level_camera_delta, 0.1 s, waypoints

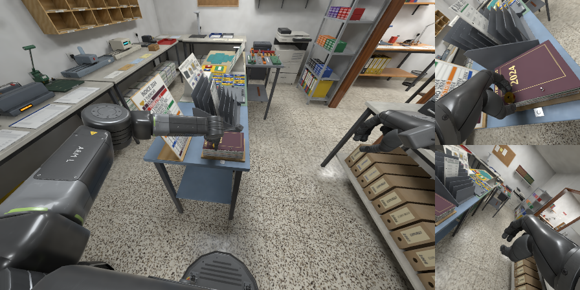R 374 260 266, 6 94 33, 15 -34 93, 14, tips 15 32 124, 23 61 125, 6 62 126, -10 40 66, -22 39 59. L -12 522 517, 0 100 0, 13 0 -99, 32, tips 15 -23 124, 24 -71 125, 6 -71 125, -10 -40 66, -21 -39 60. Base. Head 8 45. Camera 601, 0 71 70, 100 0 0

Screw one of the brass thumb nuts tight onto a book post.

R501500500500500501501t500500500i500500500m500500499r500500500l500500500 L500500500500501500489t500495500i500504500m500506500r500499499l500500500 B500500500 E498500
